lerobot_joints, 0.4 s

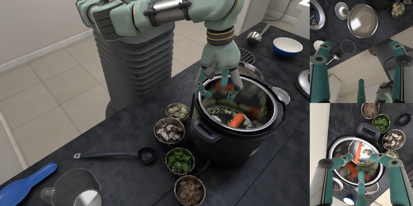R joints 108 19 -86 51 -127 116 2, 676 -177 303, 24 4 -97, -96 15 -23, 52, tips 0 -34 147, 29 17 147, -30 17 147. L joints 141 23 -117 62 -101 140 -108, 494 200 470, 0 0 -100, 0 -100 0, 142, tips 0 82 147, 71 -41 147, -71 -41 147. Torso joints 291. Camera 858 -571 708, -50 43 -75, 66 75 -2
{"right_j1.pos": 108.0, "right_j2.pos": 19.1, "right_j3.pos": -86.4, "right_j4.pos": 51.0, "right_j5.pos": -127.2, "right_j6.pos": 116.3, "right_j7.pos": 1.8, "right_grip.pos": 37, "right_thumb_x.pos": 0.0, "right_thumb_y.pos": -34.3, "right_thumb_z.pos": 146.9, "right_index_x.pos": 29.4, "right_index_y.pos": 16.9, "right_index_z.pos": 146.6, "right_middle_x.pos": -29.9, "right_middle_y.pos": 17.0, "right_middle_z.pos": 146.6, "left_j1.pos": 141.5, "left_j2.pos": 22.6, "left_j3.pos": -116.5, "left_j4.pos": 62.5, "left_j5.pos": -101.1, "left_j6.pos": 139.9, "left_j7.pos": -108.1, "left_grip.pos": 100, "left_thumb_x.pos": 0.0, "left_thumb_y.pos": 82.0, "left_thumb_z.pos": 146.6, "left_index_x.pos": 71.1, "left_index_y.pos": -41.0, "left_index_z.pos": 146.5, "left_middle_x.pos": -71.1, "left_middle_y.pos": -41.0, "left_middle_z.pos": 146.5, "t1.pos": 290.9}

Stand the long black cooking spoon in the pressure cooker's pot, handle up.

{"right_j1.pos": 108.2, "right_j2.pos": 38.7, "right_j3.pos": -85.7, "right_j4.pos": 73.3, "right_j5.pos": -127.8, "right_j6.pos": 122.4, "right_j7.pos": 11.6, "right_grip.pos": 37, "right_thumb_x.pos": 0.0, "right_thumb_y.pos": -34.5, "right_thumb_z.pos": 146.9, "right_index_x.pos": 30.0, "right_index_y.pos": 17.3, "right_index_z.pos": 146.5, "right_middle_x.pos": -29.7, "right_middle_y.pos": 17.0, "right_middle_z.pos": 146.7, "left_j1.pos": 141.5, "left_j2.pos": 22.6, "left_j3.pos": -116.6, "left_j4.pos": 62.4, "left_j5.pos": -101.1, "left_j6.pos": 139.9, "left_j7.pos": -108.1, "left_grip.pos": 100, "left_thumb_x.pos": 0.0, "left_thumb_y.pos": 82.0, "left_thumb_z.pos": 146.6, "left_index_x.pos": 71.1, "left_index_y.pos": -41.0, "left_index_z.pos": 146.5, "left_middle_x.pos": -71.1, "left_middle_y.pos": -41.0, "left_middle_z.pos": 146.5, "t1.pos": 290.9}
